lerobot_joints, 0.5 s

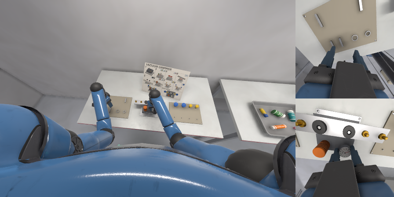R joints -29 14 88 0 -102 9, 465 -1 109, 0 0 -100, 34 -94 0, 36. L joints 24 10 99 0 -109 -54, 458 384 142, 0 0 -100, -50 -87 0, 59. Torso joints 834. Base. Head 6 59. Camera 98 8 894, 51 5 -86, 10 -99 0
{"right_j1.pos": -29.0, "right_j2.pos": 13.7, "right_j3.pos": 87.9, "right_j4.pos": 0.0, "right_j5.pos": -101.7, "right_j6.pos": 9.4, "right_grip.pos": 38, "left_j1.pos": 23.9, "left_j2.pos": 10.1, "left_j3.pos": 98.9, "left_j4.pos": -0.1, "left_j5.pos": -108.9, "left_j6.pos": -53.8, "left_grip.pos": 63, "t1.pos": 833.9, "forward.pos": 0.0, "left.pos": 0.0, "turn_left.pos": 0.0, "pan.pos": 5.9, "tilt.pos": 59.2}

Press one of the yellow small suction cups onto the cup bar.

{"right_j1.pos": -29.1, "right_j2.pos": 13.9, "right_j3.pos": 87.9, "right_j4.pos": 0.0, "right_j5.pos": -101.8, "right_j6.pos": 10.4, "right_grip.pos": 54, "left_j1.pos": 23.9, "left_j2.pos": 10.1, "left_j3.pos": 98.9, "left_j4.pos": -0.1, "left_j5.pos": -108.9, "left_j6.pos": -53.8, "left_grip.pos": 63, "t1.pos": 834.0, "forward.pos": 0.0, "left.pos": 0.0, "turn_left.pos": 0.0, "pan.pos": 5.9, "tilt.pos": 59.2}
